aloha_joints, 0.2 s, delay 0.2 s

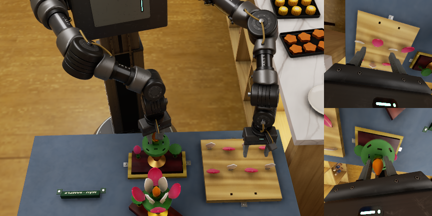R joints 95 -10 -124 80 -56 11 -8, 503 28 162, 0 0 -100, 17 -99 0, 35. L joints 87 31 -116 59 -58 9 -71, 653 370 145, 12 -3 -99, -23 -97 0, 67. Torso joints 868. Base. Camera 1326 -138 1382, -61 14 -78, 25 97 -2
[1.517, 0.547, -2.016, 1.032, -1.016, 0.158, -1.242, 0.61, 1.665, -0.178, -2.164, 1.388, -0.982, 0.200, -0.146, 0.32, 0.868, 0.000, 0.000, 0.000]

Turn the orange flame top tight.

[1.514, 0.547, -2.016, 1.031, -1.014, 0.158, -1.242, 0.61, 1.667, -0.182, -2.171, 1.389, -0.975, 0.204, -1.062, 0.32, 0.868, 0.000, 0.000, 0.000]
